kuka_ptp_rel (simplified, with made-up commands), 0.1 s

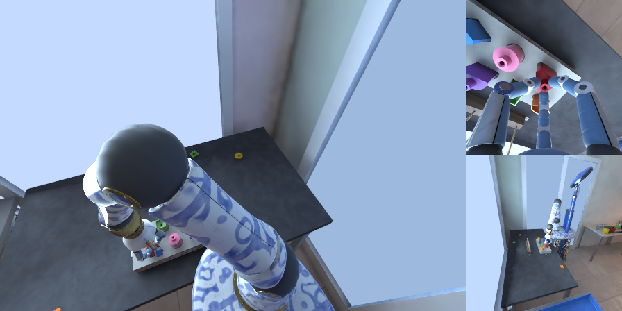R joints -50 27 -5 124 3 29 -44, 321 269 106, 1 -1 -100, 4 100 -1, 17, tips 0 -16 145, 15 9 145, -15 8 145. Torso joints 580. Base. Camera 10 116 802, 59 -30 -75, -45 -89 0

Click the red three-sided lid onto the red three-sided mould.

PTP_REL {A1 -1.32, A2 0.12, A3 0.18, A4 -2.21, A5 -0.27, A6 2.21, A7 1.51}
GRIP(29.3)
